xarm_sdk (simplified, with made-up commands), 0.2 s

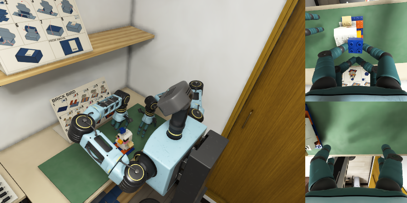R 337 -224 89, 0 0 -100, 1 -100 0, 112, tips 19 -66 131, 19 66 131, -19 66 131, -19 -66 131. L 405 -36 180, 0 1 -100, 7 100 1, 25, tips 18 19 130, 19 -22 131, -19 -5 127, -19 5 127. Base. Camera -180 582 1027, 43 -68 -59, -78 -61 14
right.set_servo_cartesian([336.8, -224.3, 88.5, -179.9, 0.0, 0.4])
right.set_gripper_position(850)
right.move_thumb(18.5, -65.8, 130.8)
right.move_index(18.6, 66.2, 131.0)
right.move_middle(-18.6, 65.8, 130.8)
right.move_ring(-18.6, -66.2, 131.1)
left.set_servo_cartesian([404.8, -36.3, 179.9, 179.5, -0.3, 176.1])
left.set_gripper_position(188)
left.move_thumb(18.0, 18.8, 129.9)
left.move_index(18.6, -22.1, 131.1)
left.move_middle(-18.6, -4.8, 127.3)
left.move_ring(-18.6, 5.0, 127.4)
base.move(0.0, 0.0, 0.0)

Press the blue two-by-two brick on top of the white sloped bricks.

right.set_servo_cartesian([336.8, -224.1, 88.4, -180.0, 0.0, 0.4])
right.move_thumb(18.5, -66.0, 130.7)
right.move_index(18.6, 66.4, 130.9)
right.move_middle(-18.6, 65.7, 130.9)
right.move_ring(-18.6, -66.1, 131.2)
left.set_servo_cartesian([403.5, -61.6, 172.4, 179.9, -0.1, 180.1])
left.set_gripper_position(77)
left.move_thumb(18.2, -6.1, 118.5)
left.move_index(18.6, 17.8, 108.2)
left.move_middle(-18.6, 21.0, 109.2)
left.move_ring(-18.6, -20.6, 109.5)
base.move(0.0, 0.1, 0.0)
